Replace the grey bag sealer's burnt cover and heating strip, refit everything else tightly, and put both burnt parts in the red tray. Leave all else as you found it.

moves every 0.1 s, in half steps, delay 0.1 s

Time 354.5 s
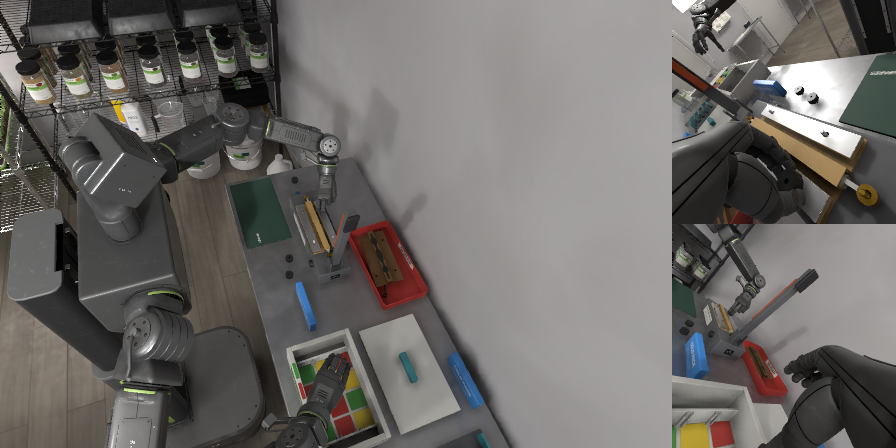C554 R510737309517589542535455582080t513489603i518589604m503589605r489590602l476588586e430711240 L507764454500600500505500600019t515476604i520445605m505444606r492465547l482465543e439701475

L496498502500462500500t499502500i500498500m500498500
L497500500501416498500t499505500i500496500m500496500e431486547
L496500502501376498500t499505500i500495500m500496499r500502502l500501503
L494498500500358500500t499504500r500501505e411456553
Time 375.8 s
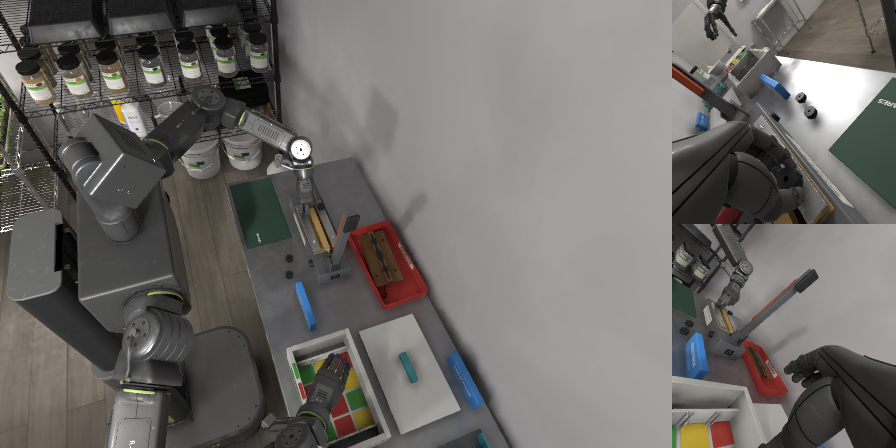C554 R510737309517589541535455582080t513489603i518589604m503589605r489590602l476588586e430712240 L492764450501600501491499600016t515473604i521444605m505445605r492464547l482465543e421695485

L496498499t501501500i500499500m500499500
Lt500501500i500499500m500499500
L494500500502492501500t500501500i500498500m500498500
L494500500502446501500t500502500i500498500m500497500e466492518
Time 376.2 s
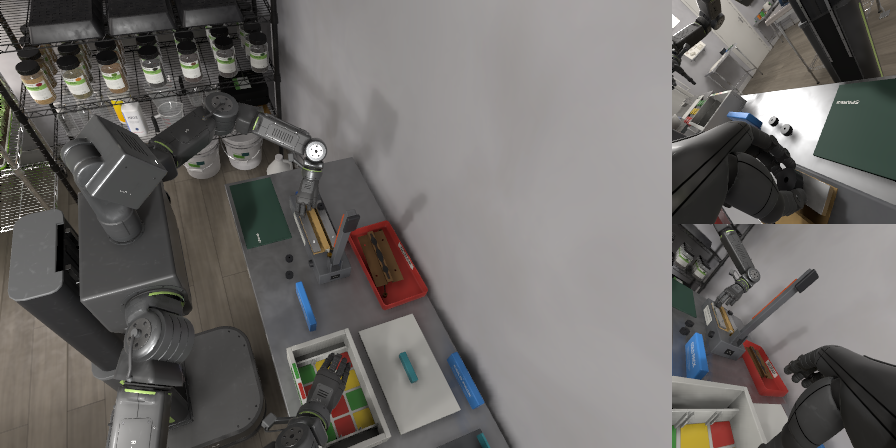C554 R510737309517589541535455582080t513489603i518589604m503589605r489590602l476588586e430712240 L492764449500600500523500597020t515476604i520442606m504444605r492464547l482465543e431697480

L494500500500400500500t500506500i500496500m501495500r500500501l500500501
L494498500500366500500t498506500i500497500m501494500r500501503l500502502e404476542
L494498500500358497500m501498500l501503503
L497496497498368499500r500502505l500501503
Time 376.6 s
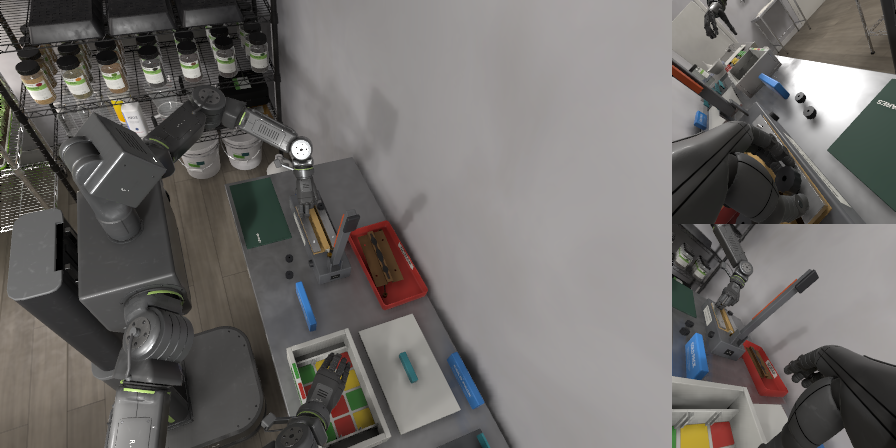C554 R510737310517589542535455582080t513489603i518589604m503589605r489590602l476588586e430712240 L492764450499600502469498595030t514481604i520439606m505438605r492465549l482466544e421695485

L498496496497386497500t499501500r500500503l500500502e457454511
L500496494497398497500i499501500m500500501r500500503l500500502e472460505
L497498495497406497500r500500503e475492505
L497498495498404499500r500500502
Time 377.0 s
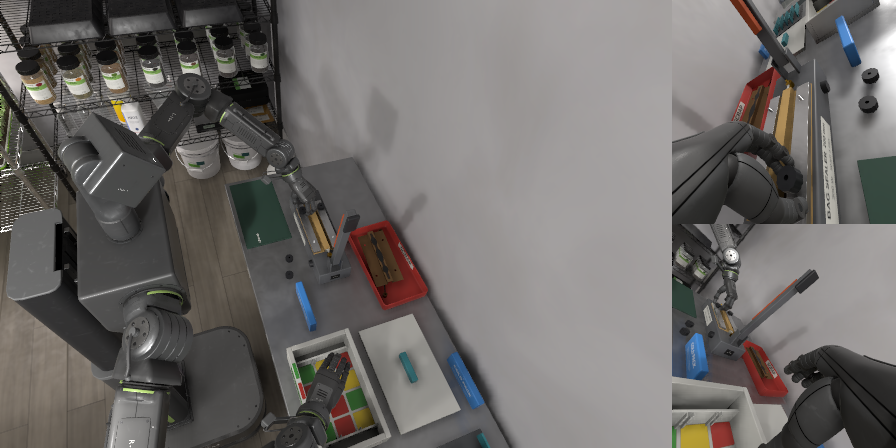C554 R510737309517589542535455582080t513489603i518589604m503589605r489590602l476588586e430712240 L492764450499600501417498555030t513482604i520439606m506440605r492465553l482467547e412688488

L498498499498402499500r500500502l501500501
L502498501501386498500l501500501
L503498503501370496500r500501501l500500501
L504498501501356496500l500500501
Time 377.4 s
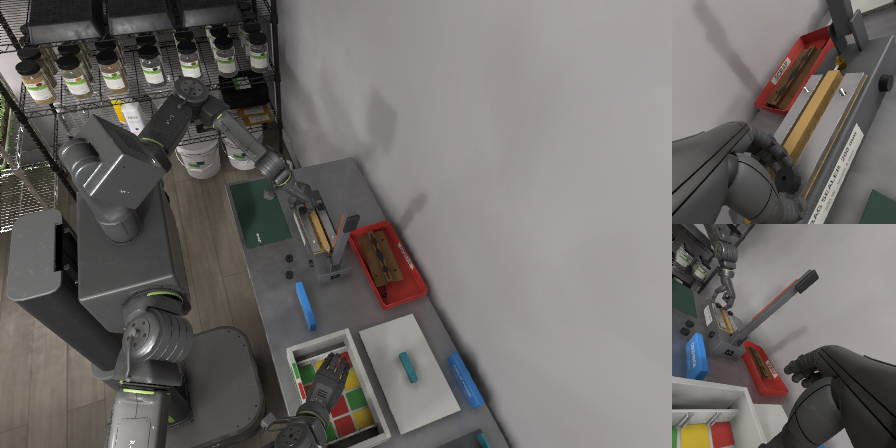C554 R510737310517589541535455582080t513489603i518589604m503589605r489590602l476588586e430712240 L491764449498600500400498500030t513482604i520439606m506440605r492466555l482467549e409692488

L503498500501350496500m499498500l500500501e605510466
L502500494500348500500e651436434
L500500497502350501500t499499500i501501500m500502500e672374399
L499496504504386501500t499494500i501500500m500508500e637372401
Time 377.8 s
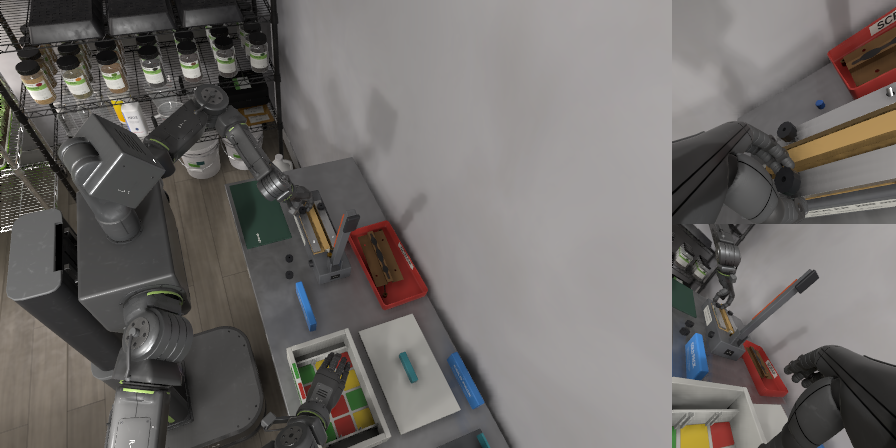C554 R510737310517589541535455582080t513489603i518589604m503589605r489590602l476588586e430712240 L492764448500600497435498424030t513482604i519442605m505438605r492467556l482467550e424693484

L499494510507434501500m501507500
L495496509504474501500t501495499i499502500m500502499r500500499e533462465
L495496506t501489497i499506499m500504497r500500498l500500498
Lt502483494i499510497m499507496r500500497l501500498
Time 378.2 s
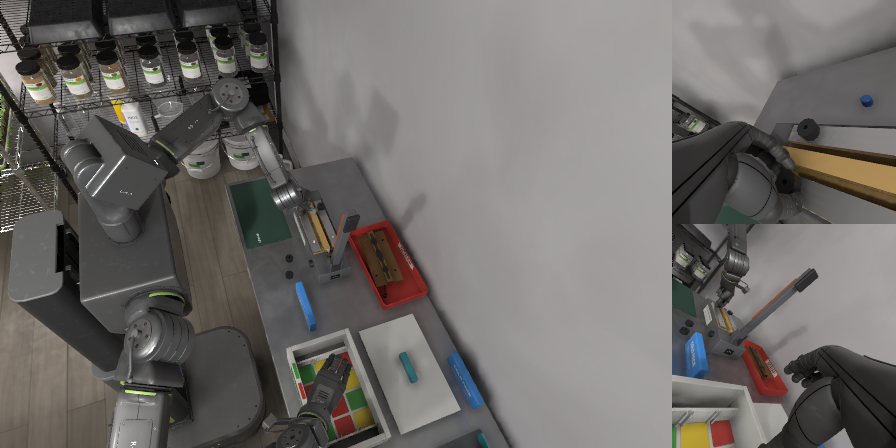C554 R510737309517589542535455582080t513489603i518589604m503589605r489590602l476588586e430712240 L492764449500600500469500405021t513476604i520444605m505443605r492467555l482467550e441677472

Lt501486496i499507498m500505498
Lt501485494i499508497m500505498r500500498l501499498
Lt500487496i499506498m500504499r500500498
Lt500492498i499504499m500502500r500500498l500500498
Lr500500498l500500498
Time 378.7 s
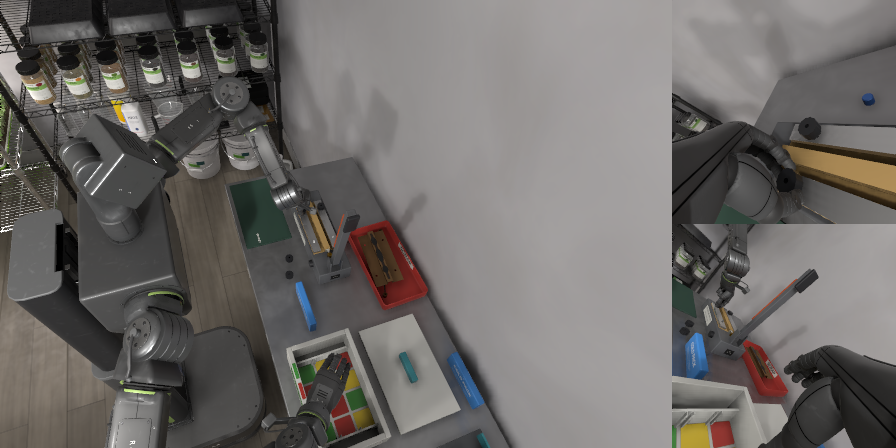C554 R510737309517589542535455582080t513489603i518589604m503589605r489590602l476588586e430712240 L492764449500600500469500405018t513475603i520445605m505444604r492467552l483466546e442676471

Lt500488497i499508499m500506499r500500498
Lt500487496i499509498r500500498l500500498
L496500502500512500500r500499498l500499498
L496500502500554500500t500486496i499509498m500506498
L496500502500600500500e430504551
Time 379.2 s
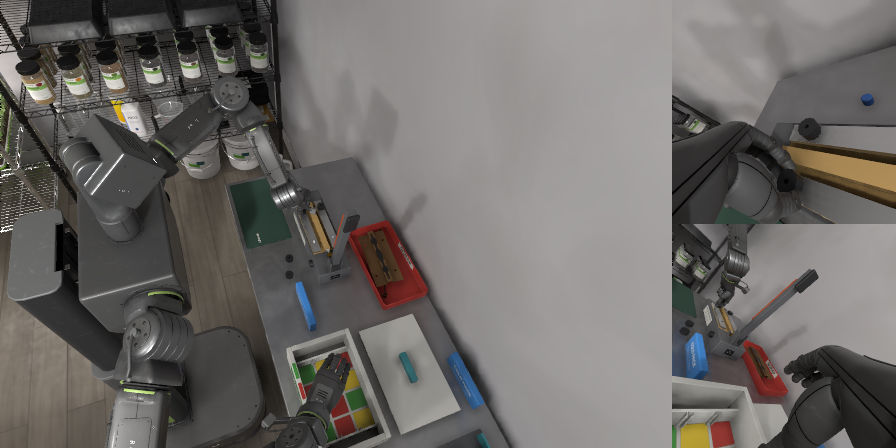C554 R510737309517589542535455582080t513489603i518589604m503589605r489590602l476588586e430712240 L492764449500600500466500406017t513475604i520446605m505445605r492466549l482466543e441676471

L494500500498634499500i499508498r500499499l500499499e386536579
L494500500498648499500t501483495i499509497m500507498e358572587
L494500500498652499500t501481494i498510497m500508497e350586578
L495500503501648498500t502480493i498511496m500510496r499499499e378566551
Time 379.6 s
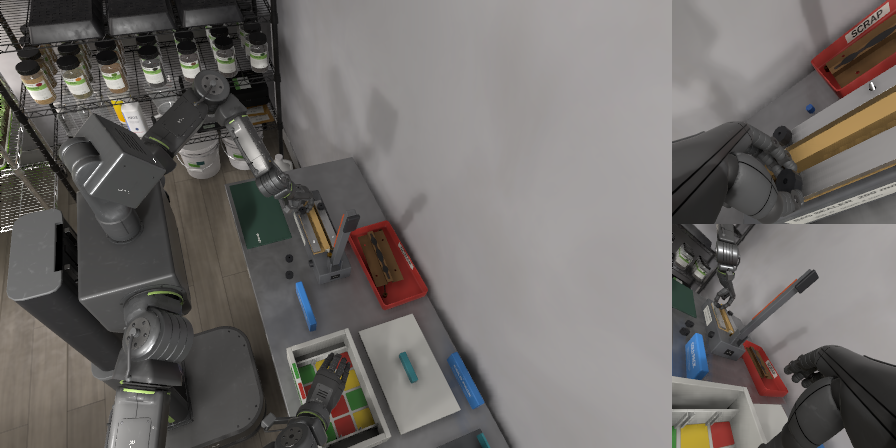C554 R510737310517589542535455582080t513489603i518589604m503589605r489590602l476588586e430712240 L492764449499600499412498453016t513474604i521447605m505444605r492465548l482465542e426680482

L495500503500630497500
L497500503500610497500t502481493i498512496
L497500503497594497500r500499500e496480499
L499500504498590499500e503506500
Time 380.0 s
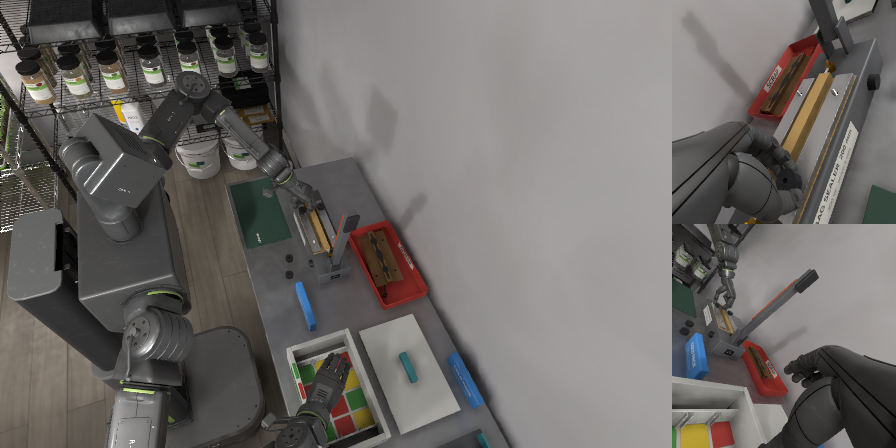C554 R510737309517589542535455582080t513489603i518589604m503589605r489590602l476588586e430712240 L492764449498600501403498526016t513474604i520446605m506444605r491464547l482465542e411687488

L499500504498590499500
L499500504498592499500
L497500503497604500500
L499500502497622500500
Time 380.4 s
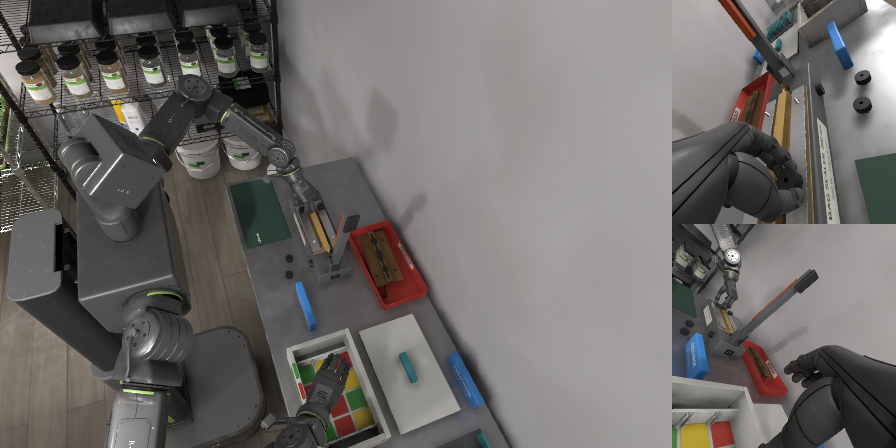C554 R510737309517589542535455582080t513489603i518589604m503589605r489590602l476588586e430712240 L492764449499600502429498570016t514474604i520446606m506444605r492464547l482465542e412689488

L499500502497640500500e588536470
L499500502497650500500
L499498502497626500500t500491497i499507498m499505498
L497500500497578500500t500501500i500501500m500501500
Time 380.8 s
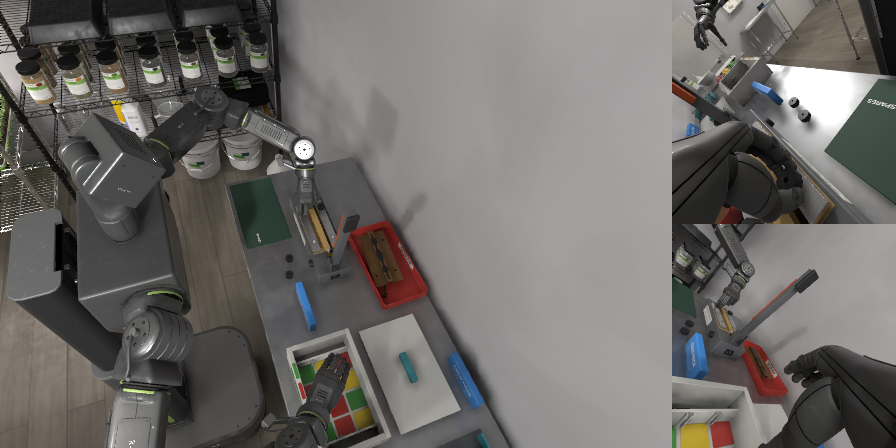C554 R510737309517589541535455582080t513489603i518589604m503589605r489590602l476588586e430711240 L492764449501600501500499600016t514474604i520446606m506444605r492464547l482465542e423695484

L497500500i500499500m500499500
Lt500501500i500498500m501498500
L496500502502476501500t500501500i500498500m500497500e485496508
L497500500502428501500t500502500i500497500m500497500
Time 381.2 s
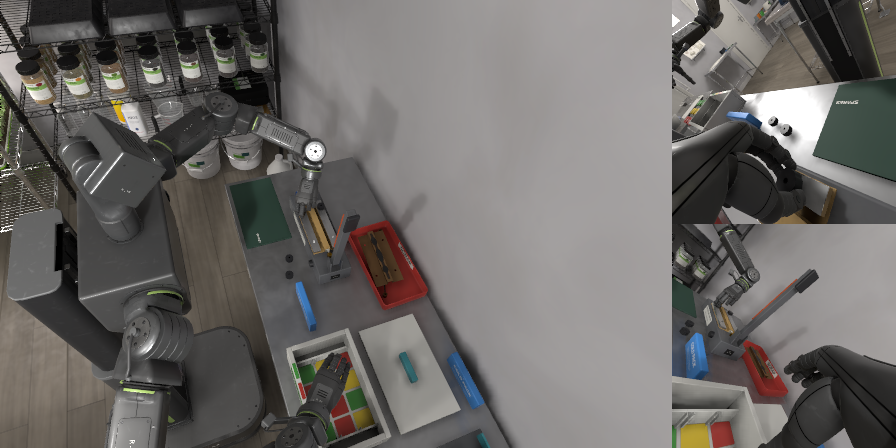C554 R510737310517589541535455582080t513489603i518589604m503589605r489590602l476588586e430711240 L492764449501600500523500597020t515476604i521444606m506442605r492464547l482465542e430697481

L497498500500384500500t499506500i500495500m500495500r500502502l500501503e421480538
L496496499498360499500m500497500r500502503
L494496500498360499500t498504500m500499500r500502506l500502505
L496498499497376497500t499502500i499499499l500501502e438462518
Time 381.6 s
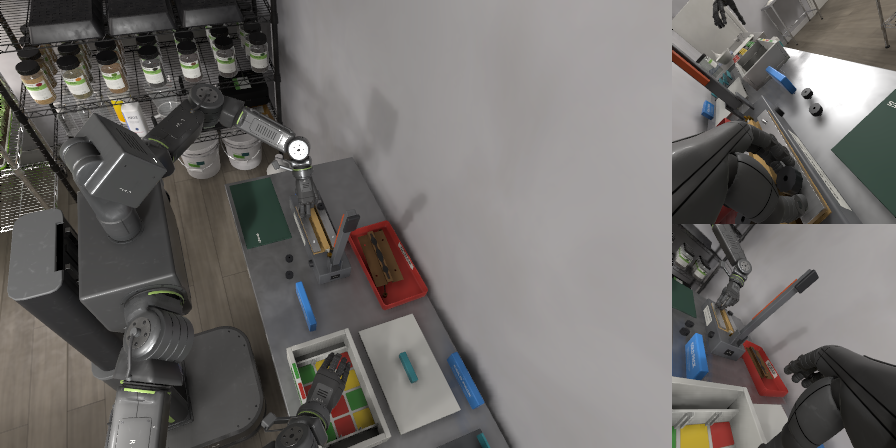C554 R510737310517589542535455582080t513489603i518589604m503589605r489590602l476588586e430712240 L492764450499600502461498592030t514481604i521439606m506438605r492466549l482466545e420694485

L497498497497392497500l500500501
L498498496497402497500r500500502l501500501e475474505
L498496493498406499500r500500502e474508506
L498498496498404499500
